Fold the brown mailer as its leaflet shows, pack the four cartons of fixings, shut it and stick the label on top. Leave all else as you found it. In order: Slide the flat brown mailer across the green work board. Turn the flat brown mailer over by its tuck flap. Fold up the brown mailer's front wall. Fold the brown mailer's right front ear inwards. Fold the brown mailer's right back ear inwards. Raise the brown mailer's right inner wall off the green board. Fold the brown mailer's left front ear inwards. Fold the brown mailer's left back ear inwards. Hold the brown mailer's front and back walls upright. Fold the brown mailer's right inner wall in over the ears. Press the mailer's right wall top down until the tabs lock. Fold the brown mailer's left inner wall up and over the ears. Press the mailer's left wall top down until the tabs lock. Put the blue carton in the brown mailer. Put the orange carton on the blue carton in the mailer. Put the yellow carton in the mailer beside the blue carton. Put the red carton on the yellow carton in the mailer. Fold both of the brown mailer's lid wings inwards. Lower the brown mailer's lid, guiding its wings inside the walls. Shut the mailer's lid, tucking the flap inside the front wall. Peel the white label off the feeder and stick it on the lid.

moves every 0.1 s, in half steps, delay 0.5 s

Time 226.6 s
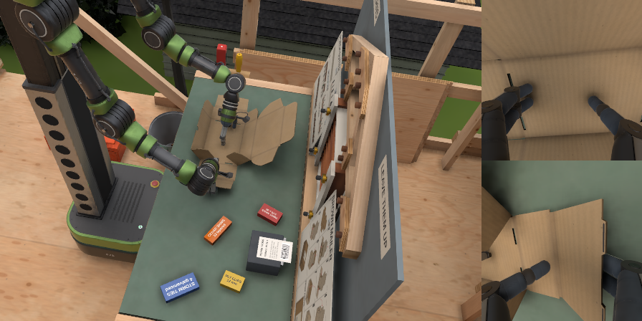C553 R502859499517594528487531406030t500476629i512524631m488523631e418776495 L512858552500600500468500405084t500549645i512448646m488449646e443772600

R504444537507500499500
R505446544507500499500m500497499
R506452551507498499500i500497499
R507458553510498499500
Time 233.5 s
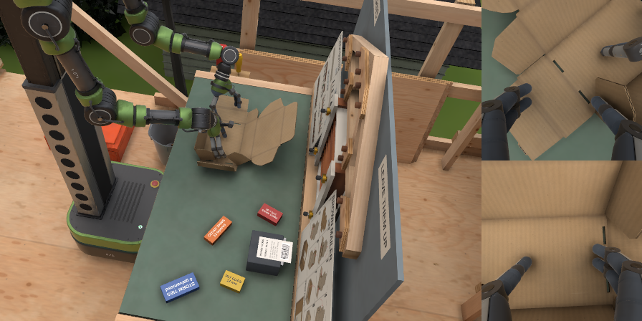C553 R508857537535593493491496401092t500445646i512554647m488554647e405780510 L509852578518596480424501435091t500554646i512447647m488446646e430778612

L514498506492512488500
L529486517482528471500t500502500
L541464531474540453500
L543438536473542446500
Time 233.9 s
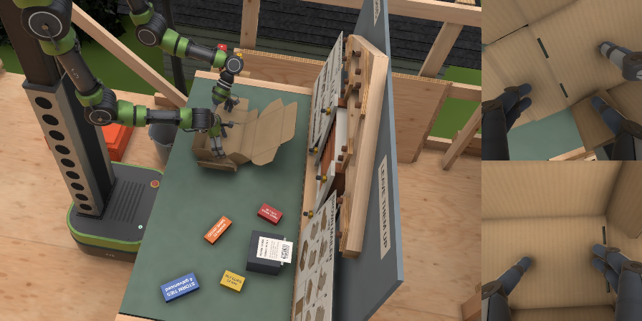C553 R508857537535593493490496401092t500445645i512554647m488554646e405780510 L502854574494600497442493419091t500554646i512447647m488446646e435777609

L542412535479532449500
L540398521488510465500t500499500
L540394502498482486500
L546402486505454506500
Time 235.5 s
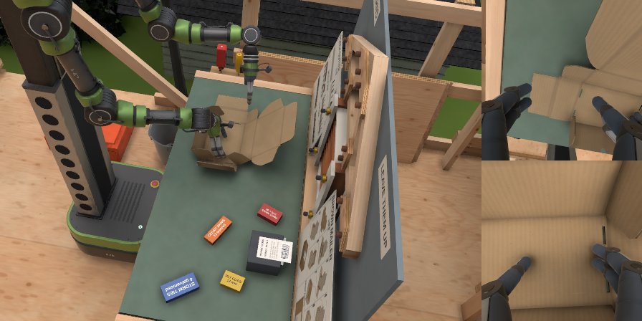C553 R508857537535593493491496401092t500445646i512554647m488554646e405780510 L536835593496600498517499401092t500556645i512447647m488446646e448771614

L473524497496528477500
L454504509495544461500
Rt500499501 L443496508497552452500t500501501
Rm500491502 L442494498499552445500t500502501
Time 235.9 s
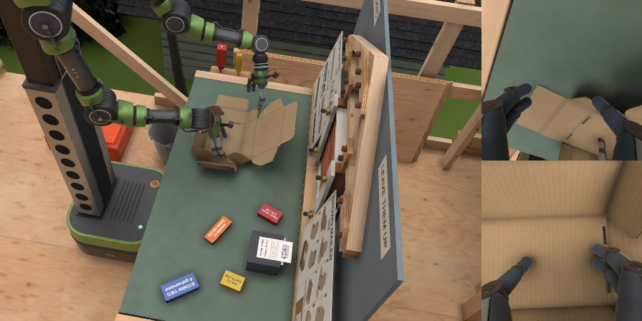C553 R508857537535593493491496401092t500445646i512554647m488555646e405780510 L541851595490599495533498406092t500555645i512447647m488446646e461763615

L446500484502548442500
Rm500489501 L452508470505544439500t500505500
Rt500501501m500488501 L463510458506538438500
Rt500504501i500498500m500496501 L469512442507530445500t500504499
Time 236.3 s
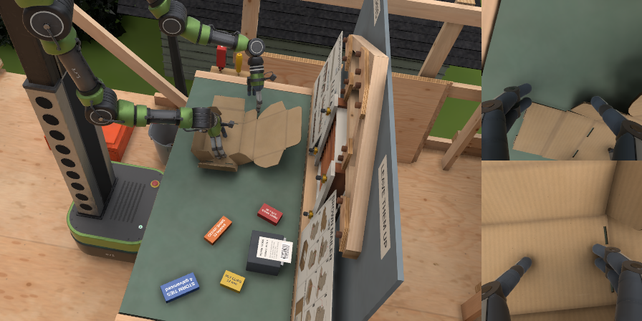C553 R508857537535593493491496401095t500445645i512554647m488559647e405780510 L538851597513599491512490401089t500553645i512447647m488446646e448771617

Rt500508501i500495500m500495501 L475510421506520462500
Rt500512501i500493500m500493501 L488510403504512478500
Rt500510501 L507510394505508488500
Rt500501501i500499501m500491501 L515510403505506493500
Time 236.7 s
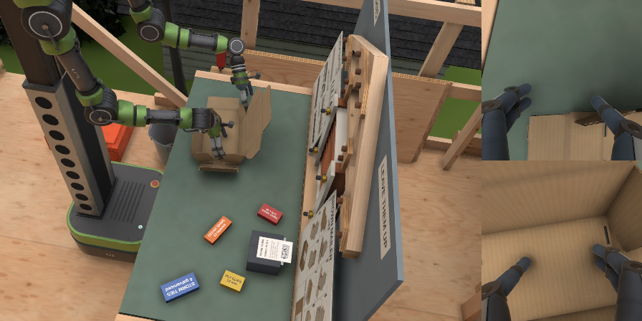C553 R508857537536593493491496401096t500443645i512554647m488558646e405780510 L532852593541590487487491401092t500555646i512447647m488446646e429779616

Rt500491501 L512506433t500509499
R493520498497500503500t500487501i500503500m500493501 L503504462t500512498
Ri500503500 Lt500515498
Rt500488500m500495500 Lt500516497
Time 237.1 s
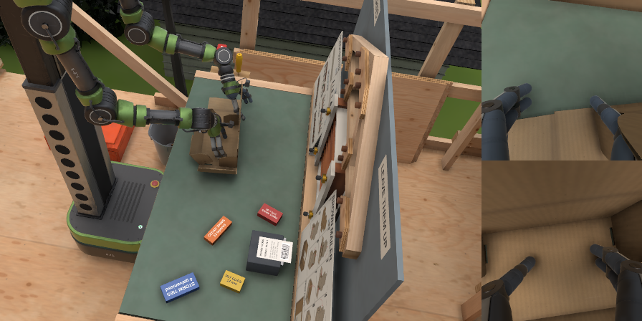C553 R508857537536593493490497401076t500460645i512548647m488559646e405780510 L531853578555582484478496403085t500549646i512447647m488446646e423780614

Rt500488500 Lt500518497
Ri500502499m500496500 L493500490t500519497
Rt500487500 Lt500520497
Rm500497501 L487496498t500521496
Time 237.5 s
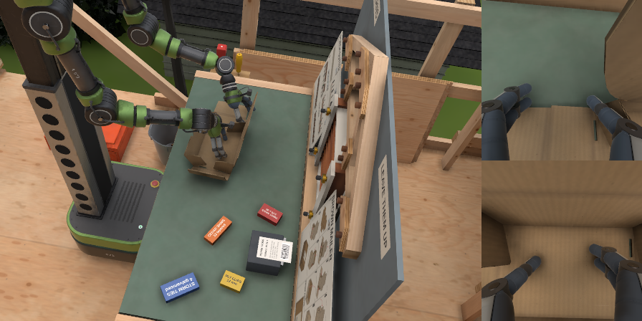C553 R508857536536593493490496401077t500459645i512550647m488557646e405780510 L533854572556582485477497403084t500547646i512447647m488446646e426779612

Ri500501500 L478486520499502501500t500521496
L469464544498498504500t500519496
L466428560495494507500
L458404561492484515500t500516496i500491499m500491500
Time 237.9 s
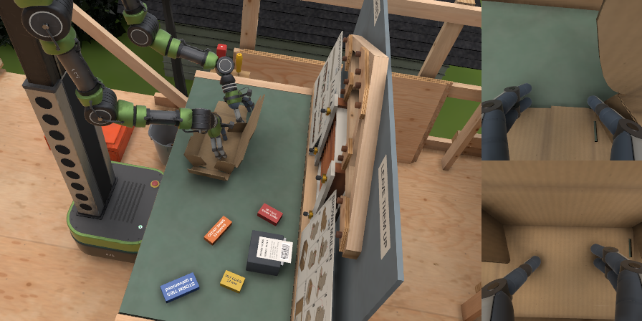C553 R508857536536593493490497401078t500459645i512552647m488556646e405780510 L533854573556582485477498403086t500549646i512447647m488446646e426779612

L445402549486470529500t500517496i500483499m500483500
L429418534478456544500t500508501i500481499m500481500
L417440518470444556500t500499504
L413462508465436563500
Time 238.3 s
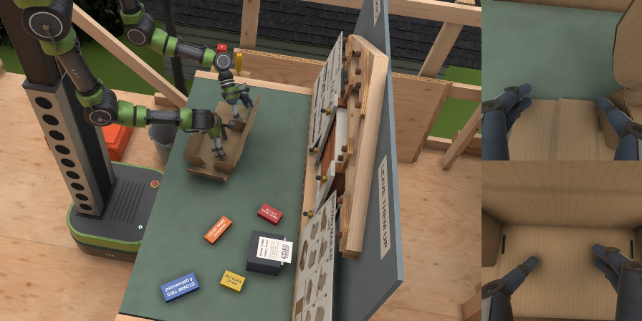C553 R508857536536593493490496401083t500455645i512553647m488555646e405780510 L529848578554583485479496402105t500568643i512447647m488446646e420781614

L421484501461432567500t500495503
L438504499459430569500
L460522498459430569500
L482542495458430570500
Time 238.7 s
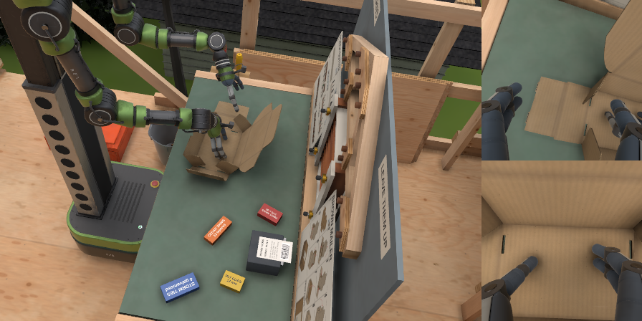C553 R508857536536593493490496401083t500455645i512553647m488555646e405780510 L515833586534593485510480402126t500579643i512427646m488427646e410782616

L502562493457430568500
L522578491455430567500
L537594488455430567500
L543594488460434560500
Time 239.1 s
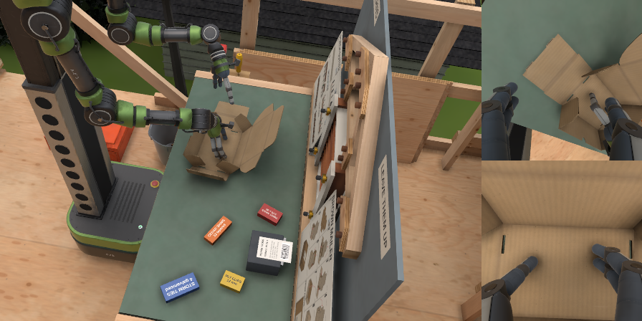C553 R508857536536593493490496401083t500455645i512553647m488555646e405780510 L505833585508596472552472419126t500576645i512426646m488426646e406782616

L542584490466446549500
L530562495477462531500
L517534498488480516500
hold
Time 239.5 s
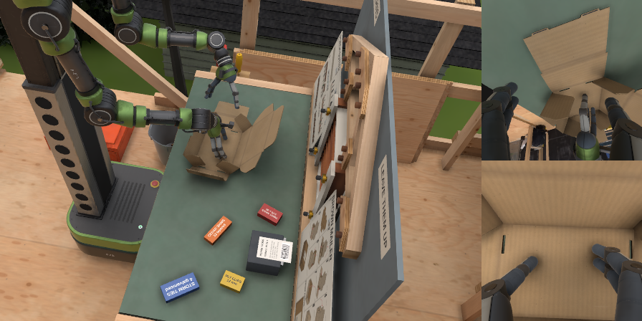C553 R508857536536593493490496401083t500455645i512553647m488555646e405780510 L508847582485581443591489461126t500576645i512426646m488426646e415781617

hold
hold
hold
L500500500500500500500
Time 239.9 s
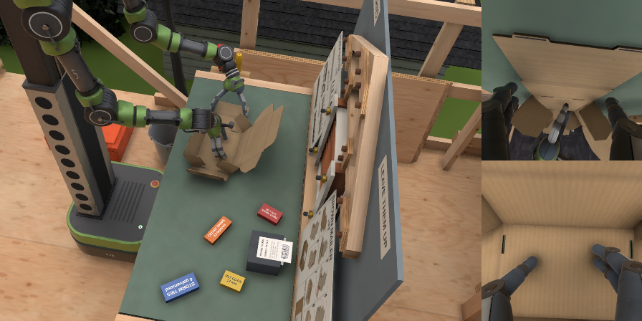C553 R508857536536593493490496401083t500455645i512553647m488556646e405780510 L513857581485569429598503481126t500576645i512426646m488426646e427779618

Li500498500m500499500
Lt500507496i500492496m500492496
Lt500517490i500482491m500482490
Lt500524484i500476485m500475484
Lt500521485i500478485m500478485
hold
Lt500506495
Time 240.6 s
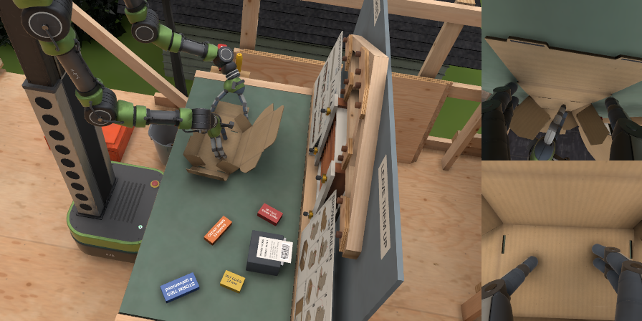C553 R508857536536593493490496401083t500455645i512553647m488555646e405780510 L513857581485569429598503482126t500576645i512425646m488426646e427779618

hold
hold
L495506470500504500500
L489510440500510497500
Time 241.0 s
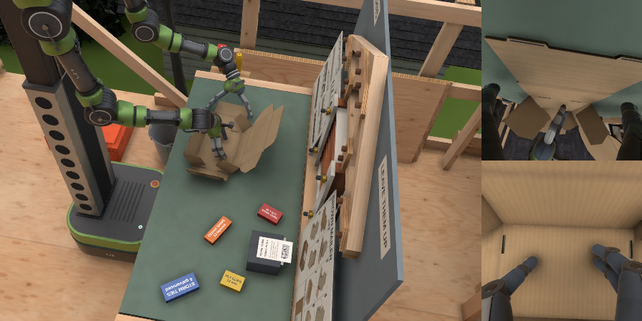C553 R508857536536593493490496401083t500455645i512553647m488555646e405780510 L513857581485569429598503482126t500599630i512402632m488402632e427779618

L485512420499514496500
L485512417499514496500
L487514428
L487514444
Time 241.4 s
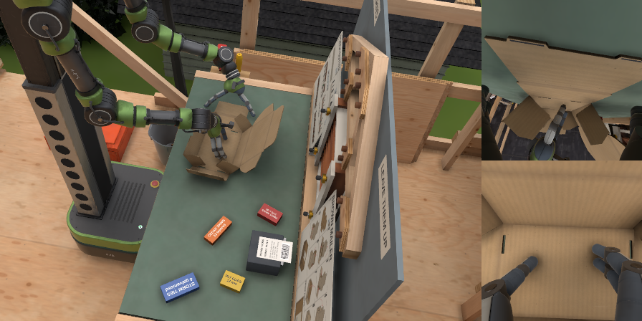C553 R508857536536593493490496401083t500455645i512553647m488556646e405780510 L513857580485569429598503482126t500603627i512399629m488398629e427779618

L491510463500502500500
L493504477t500499501i500501500
Lt500497502i500502502m500502502
L497498497t500495504i500504503m500504503
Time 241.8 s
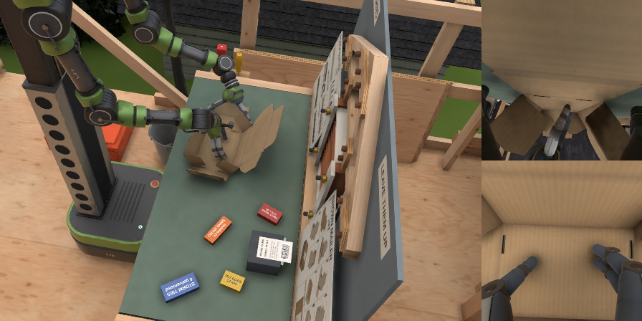C553 R508857536536593493490496401083t500455645i512553647m488555646e405780510 L510860565481569431597501474126t500603627i512399629m488398629e429779614

R494518503 L500494500499500499500t500493506i500505504m500507505
L500490500t500494505
R493518501 L501486501500500497500t500493505i500505503m500507505
R493516501 L503486500500500497500i500504503
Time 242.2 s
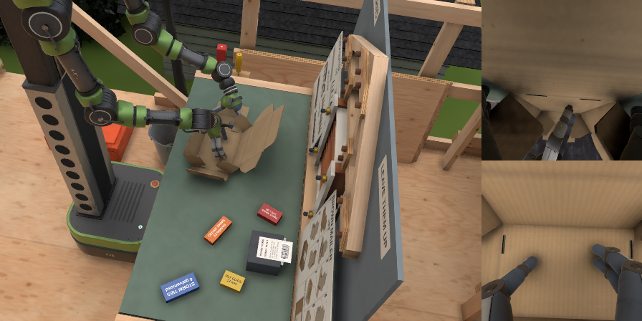C553 R508857536536593493490496401083t500455645i512553647m488556646e405780510 L509860561480569431596501473126t500603627i512400630m488398628e429779613

L503484500499500496500i500504502
L504486502499500496500t500496502i500504502m500505503
L503486503499500496500i500504502m500505503
R493514501 L503486503499500496500t500494503i500505502m500507504
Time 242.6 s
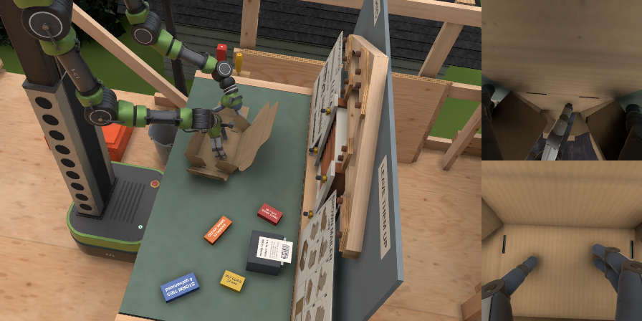C553 R508857537536593493490496401084t500454645i512553647m488556646e405780510 L509859561481569430596500473126t500597632i512405634m488402632e428779613

Lt500492505i500507504m500509505
L501490504500502497500t500493504
R493512501 Lt500494504i500505503m500508504
L500494503t500495503i500505502m500508504
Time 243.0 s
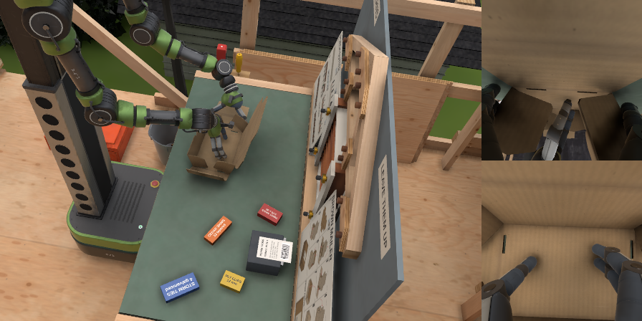C553 R508857537536593493490496401085t500452645i512553647m488556646e405780510 L510857562482569430596498473126t500592634i512410637m488406634e427779614

Lt500495503i500504502m500507504
hold
Lt500496502i500502501m500506503
Lt500496502i500502501m500507503
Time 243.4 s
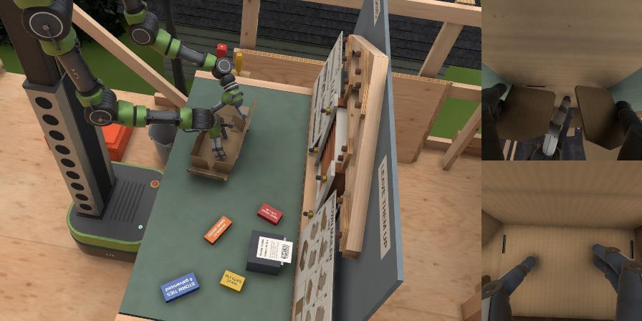C553 R508857536536593493490496401086t500452645i512553647m488556646e405780510 L510856562483569430596496473126t500586638i512416640m488412637e426779614

Lm500507504
hold
R493510501
Li500501501
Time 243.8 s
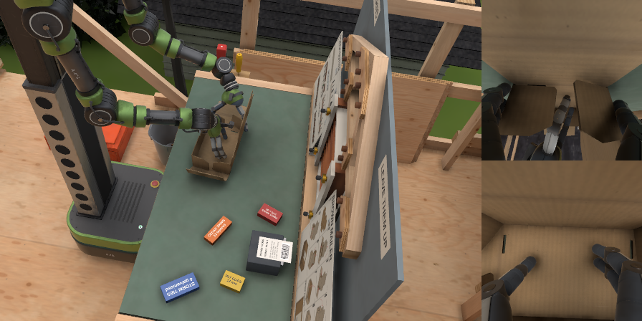C553 R508857536536593493490496401086t500452645i512553647m488556646e405780510 L510855562483569430596496473126t500584639i512420642m488414639e426779614

Lm500507504
Lt500496502m500508504
Li500501501
R493498501
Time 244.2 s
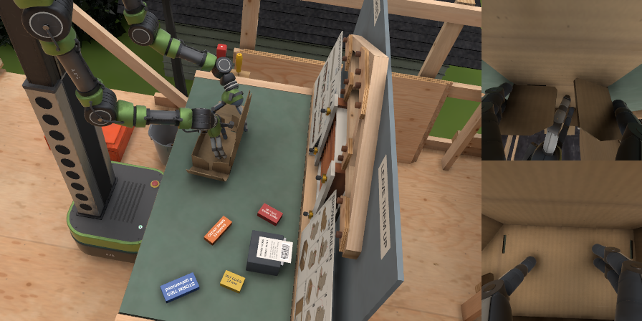C553 R508857537536593493490496401087t500451645i512553647m488556646e405780510 L510855562483569430596496472126t500584640i512421643m488414639e426779614

R490476501 Lm500509504
R487454501 Lt500496502i500501500
R489436499499500496500t500498500i500501500m500499500
R482432498498500491500t500509499i500492500m500492500 Li500501500
R478426496497500484500t500512495i500488496m500489497 Lt500493504i500504502m500510505
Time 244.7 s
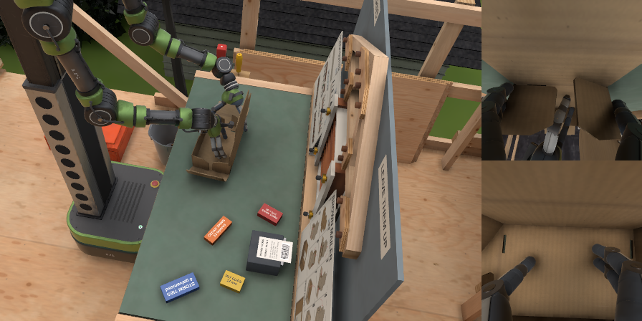C553 R508857537535593493490496401089t500448645i512553647m488555647e404780510 L511855563482569430596496472126t500583640i512422644m488415640e426779614

R472422487497500481500t500513494i500488496m500488496
R473420476499502484500t500514485i500487488m500488489 Lm500510505
R477424459505504493500t500513488i500487487m500487486 Lt500492504i500503502m500511506
R482430441510506505500t500511491i500489489m500489488
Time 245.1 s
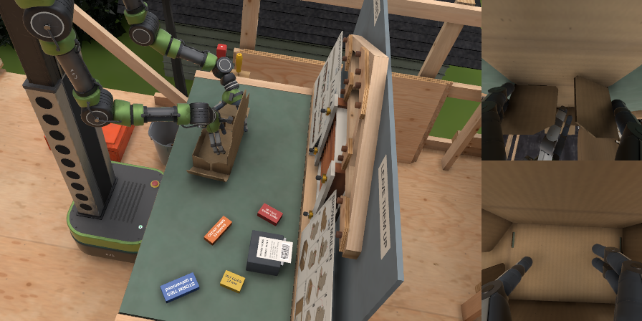C553 R506848537537593492490495401088t500447645i512553647m488552647e399781509 L511855562482569430596496472126t500582640i512423644m488417640e426779614

R486438427516506512500t500510496i500490494m500490493 Lt500492504i500502501m500511505
R486444419520506517500t500498499i500502500m500502500 Lt500492504i500502501m500512505
R486450413525506516500t500504498i500497499m500497499 Lt500492504i500502501m500513505
R487458407526506514500t500501500m500498500 Lt500492504i500502501
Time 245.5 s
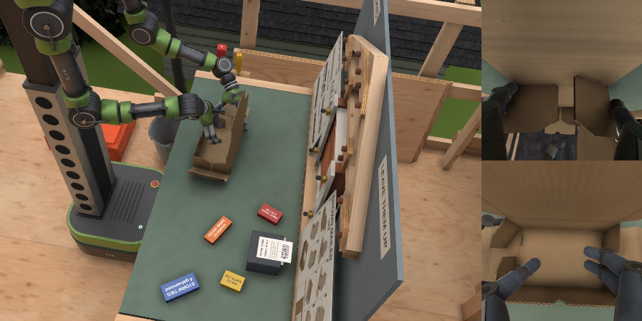C553 R501833532545589492488497401048t500467632i512533634m488533635e389782507 L511855563483569430596496472126t500581642i512427646m488418642e426779614

R485470403529506512500t500505499i500496498m500496498 L497502500
R486482400532506509500t500506498i500495498m500496498
R486496400535506503500t500502500i500497500m500497500 Lt500491504i500502501m500513506
R486508400536506498500t500501500i500499500m500499500
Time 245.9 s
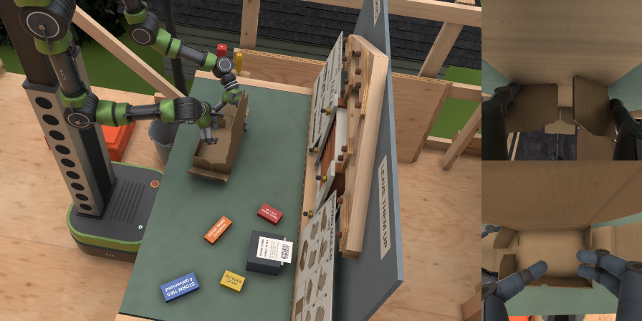C553 R499824518536593502485508402040t500471629i512529631m488529631e390782507 L511855563482569430596496472126t500580642i512429647m488418642e426779614

R484522401534506493500t500502500i500498500m500497500
R483532403533506489500t500500501i500500501m500500501 Lt500491504m500515506
R482542408532506488500t500502500i500498500m500498500
R483552416529506487500t500499501i500499501
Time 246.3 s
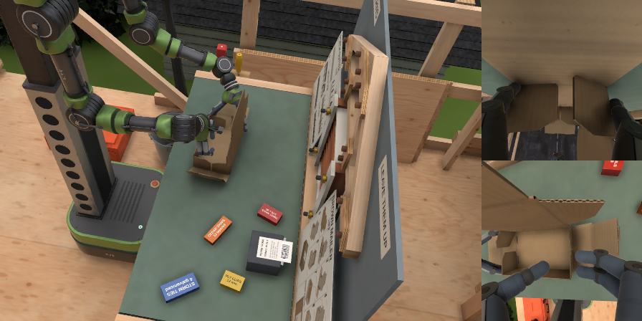C553 R497821501533592520481527406031t500476628i512524630m488525630e394782505 L511855563483569430596496473126t500580642i512431648m488418642e426779614

R484562431525504489500m500499500
R484570447522502491500
R487578471519500494500
R492584494517500498500
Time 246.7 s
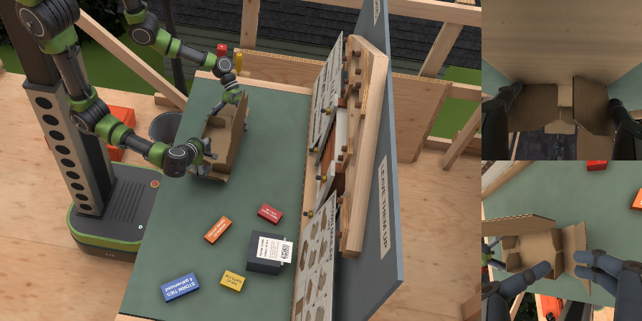C553 R494827485539584537480547414029t500477629i512523630m488524630e398781500 L511855563483569430596496472126t500580643i512432648m488418643e426779614

R495580512513500499500
R499566523508498500500
R499544523506498500500
hold
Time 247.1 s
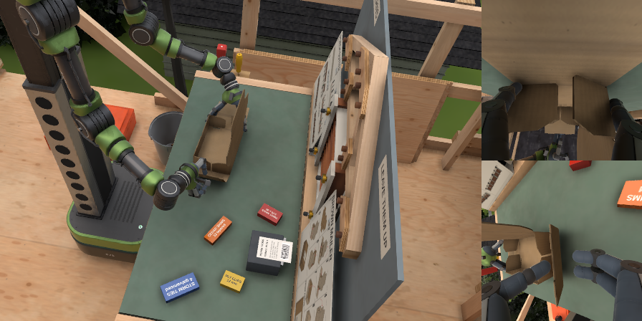C553 R492839476544576548482560422029t500476629i512523631m488523630e404779492 L511855563483569430596496472126t500580643i512432648m488418643e426779614

Rt500499500
R499502501
hold
R499500501
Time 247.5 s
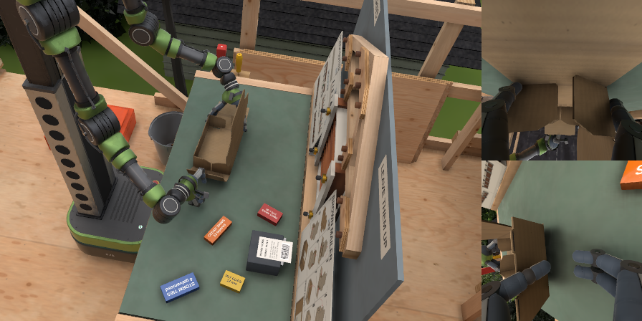C553 R492850480544573553483565426029t500476629i512523631m488523630e409777487 L511855563483569430596496472126t500580643i512432648m488418643e426779614

R502490517
R510472547504500499500
R516462569507500499500
R517458576509500498500 Lm500516506
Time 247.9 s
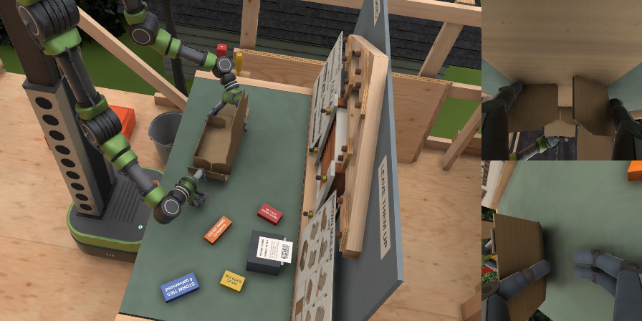C553 R492850480544573553483565426030t500476629i512523631m488523630e410777487 L511855563483569430596496472126t500580643i512432648m488418643e426779614

R516464572
R513472569
R513480566
R513488566
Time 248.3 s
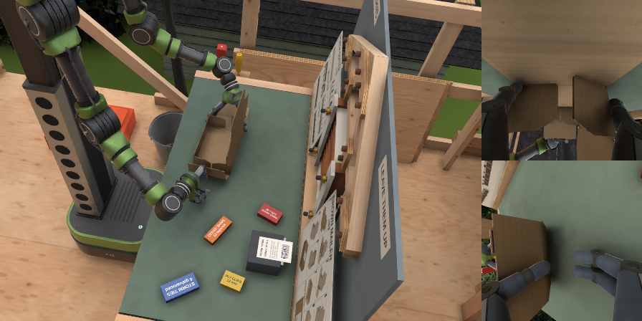C553 R494846488544571555483566427030t500476629i512523631m488523630e407779491 L511855563483569430596496472126t500580643i512432648m488418643e426779614

R512496564t500500501
R511504560499500499500
R509512549491500502500t500499501
R505516533478500506500
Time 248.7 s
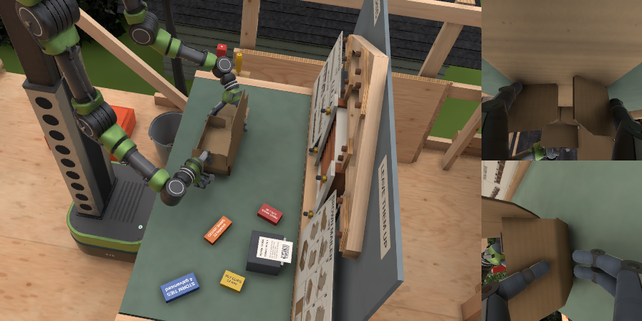C553 R497842498544570556483568428030t500476629i512523631m488523630e402780497 L511855563483569430596496472126t500580643i512432648m488419643e426779614

R503516519467500508500t500498501
R501518513460500509500
R501520510457500509500
R500522508457500509500
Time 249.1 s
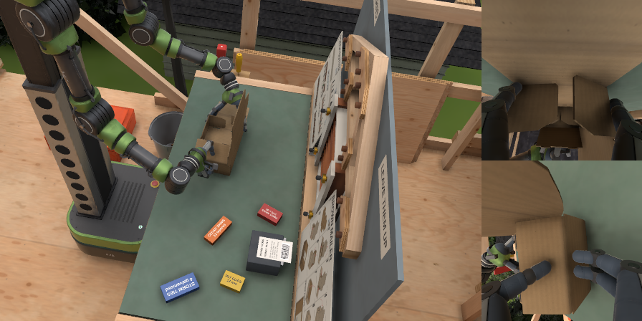C553 R499842508544571555483567427028t500477629i512523631m488523630e400781501 L511855563483569430596496472126t500580643i512432648m488418643e426779614

R500522506460502509500m500498501
R498524504461502508500t500499501
R500524503466500507500
R499524501468500507500m500498500
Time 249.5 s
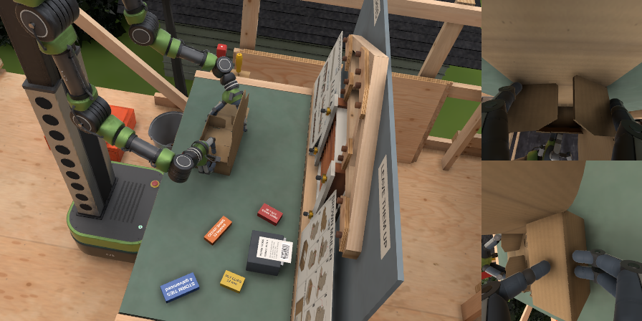C553 R499846510539585536480546413030t500476629i512523631m488524630e397781503 L511855563483569430596496472126t500581642i512432648m488418643e426779614

R499526501471500507500m500498500
R499528501474500507500
R499528501476500506500t500501500
R497526500477500504500
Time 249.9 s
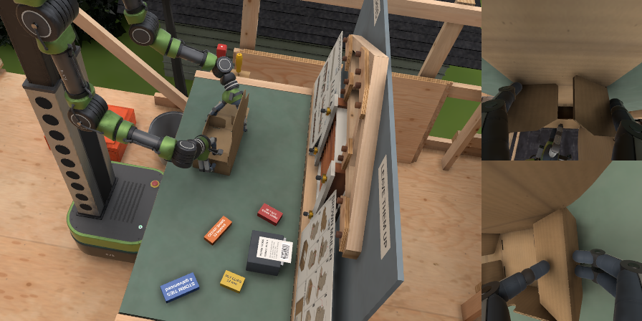C553 R500850511535592516478525406031t500475630i512523631m488524631e395782505 L511855563483569430596496472126t500581642i512432648m488418643e426779614

R497524500480500505500i500500499m500498499
R497522500484500503500 Lm500517507
R499520499489502502500t500508496i500494497m500494497
R499518499491502502500t500515492i500489496m500489496
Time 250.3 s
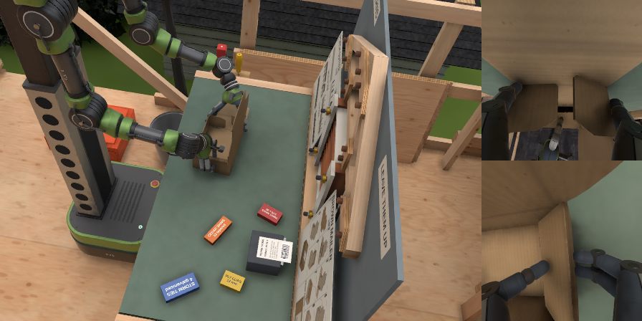C553 R499854510532595501477509403031t500475630i512523631m488523631e395782506 L511855563483569430596496472126t500581642i512432648m488418643e426779614

R499516496491504505500t500519488i500485494m500485494
R497514494487504506500t500516490
R496512493487504506500t500515492i500487496m500487496
R495512494487504506500
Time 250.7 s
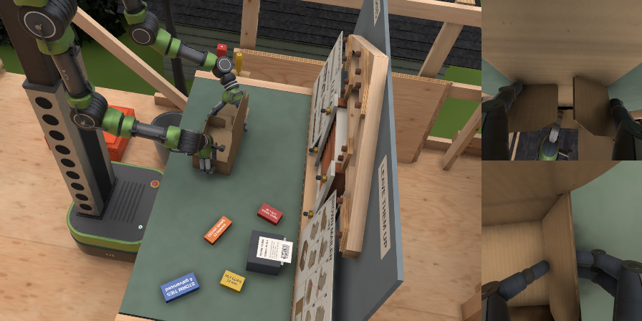C553 R499857510530595493477500403029t500476629i512523630m488522630e396782506 L511855563483569430596496472126t500581642i512432648m488418643e426779614

R496512493490504507500t500513493i500490498
R495512494491504505500m500491498
R495512494491504502500t500513492i500490498m500490498
R495512494491502502500
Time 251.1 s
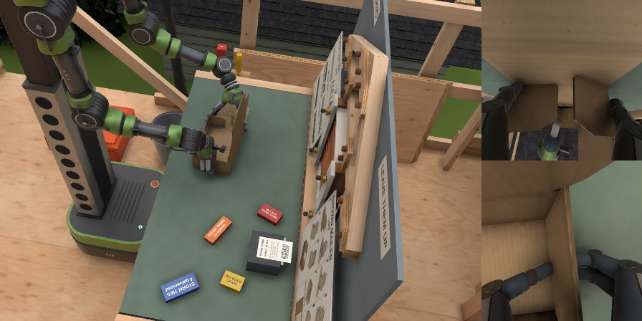C553 R499859509527595486475493403018t500483626i512517627m488517627e397781506 L511855563482569430596496472126t500581642i512432648m488418643e426779614

R495510494494502503500
hold
Rt500513493i500491498m500491498
hold
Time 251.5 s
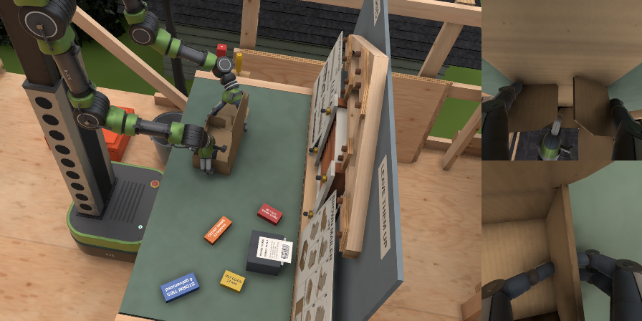C553 R499859508524595479473485405013t500484626i512515627m488515627e398781507 L511855563482569430596496472126t500581642i512432648m488419643e426779614

hold
R497508500506498500500t500507497i500495499m500495499
R499506501511496498500t500500499i500499500m500499500
R500504503513496496500t500498500i500501500m500501500
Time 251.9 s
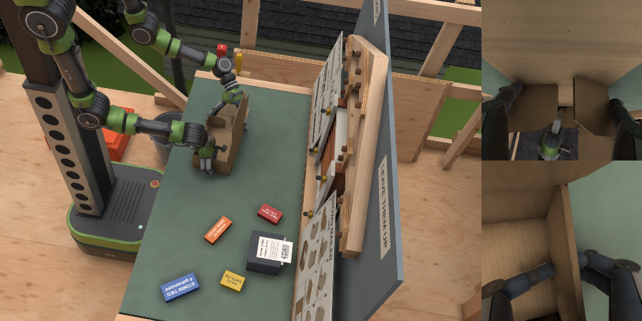C553 R499859508523594477473484405012t500484625i512514627m488514627e398781507 L511855563482569430596496472126t500581642i512432648m488419643e426779614

R500502506512496495500t500498500i500502500m500502500
Rt500499500
Rt500499502i500501502m500500502
Rt500506499i500494500m500494500
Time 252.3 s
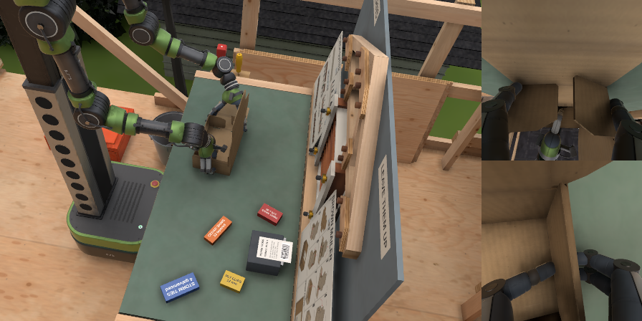C553 R499859508524595480474486405013t500484626i512514627m488514628e398781507 L511855563482569430596496472126t500581642i512432648m488418643e426779614

Rt500513494i500488497m500488496
R499506499497502503500t500515491i500486494m500486493
R499506496494502503500t500514491i500486493m500485493
R497506497491504505500t500512492i500487494
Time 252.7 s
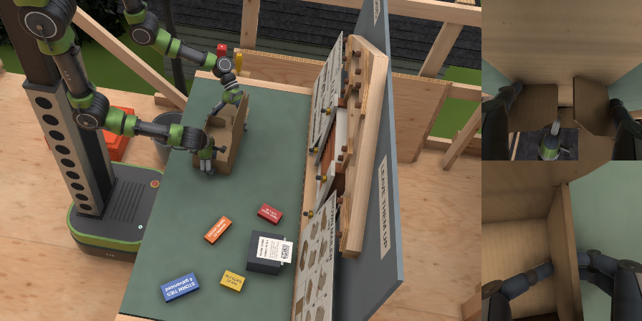C553 R499859509526595485475491404019t500482626i512518628m488517628e397781506 L511855563482569430596496472126t500581642i512432648m488418643e426779614

R497504497490504504500t500512493m500487495
R497504497491504502500i500489496m500489496
R497506497493502501500
hold
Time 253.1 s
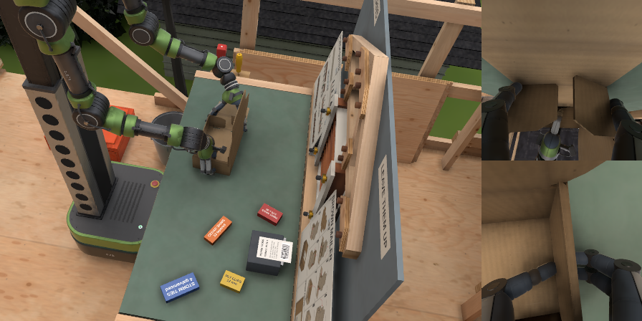C553 R499860508525595483475490404010t500487625i512514627m488514627e397781506 L511855563482569430596496472126t500581642i512432648m488418643e426779614

hold
hold
R497504497506500500500
R497502497513500499500
